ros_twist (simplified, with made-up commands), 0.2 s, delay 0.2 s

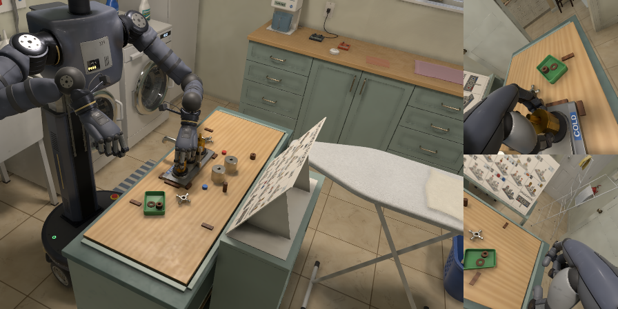R 507 -293 1124, 0 0 -100, 100 9 0, 21, tips 16 22 107, 17 71 108, 6 44 74, -10 40 66, -22 38 59. L 522 8 934, 0 1 -100, -51 86 1, 33, tips 16 -22 124, 24 -71 125, 6 -70 125, -10 -40 59, -21 -39 53. Base. Camera 1193 -857 1774, -39 72 -58, 83 55 12

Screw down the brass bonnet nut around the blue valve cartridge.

right_twist: {linear: {x: 0.000, y: 0.000, z: 0.000}, angular: {x: 0.00, y: 0.00, z: 0.00}}
right_gripper: {position: 0.021}
right_thumb: {thumb_x: 0.000, thumb_y: 0.000, thumb_z: 0.000}
right_index: {index_x: 0.000, index_y: 0.000, index_z: 0.000}
right_middle: {middle_x: 0.000, middle_y: 0.000, middle_z: 0.000}
right_ring: {ring_x: 0.000, ring_y: 0.000, ring_z: 0.000}
right_little: {little_x: 0.000, little_y: 0.000, little_z: 0.000}
left_twist: {linear: {x: 0.000, y: 0.000, z: -0.002}, angular: {x: -0.02, y: 0.00, z: -1.74}}
left_gripper: {position: 0.019}
left_thumb: {thumb_x: 0.000, thumb_y: 0.000, thumb_z: 0.000}
left_index: {index_x: 0.000, index_y: 0.000, index_z: 0.000}
left_middle: {middle_x: 0.000, middle_y: 0.000, middle_z: 0.000}
left_ring: {ring_x: -0.002, ring_y: -0.004, ring_z: -0.005}
left_little: {little_x: 0.000, little_y: 0.000, little_z: 0.000}
cmd_vel: {linear: {x: 0.000, y: 0.000}, angular: {z: 0.00}}
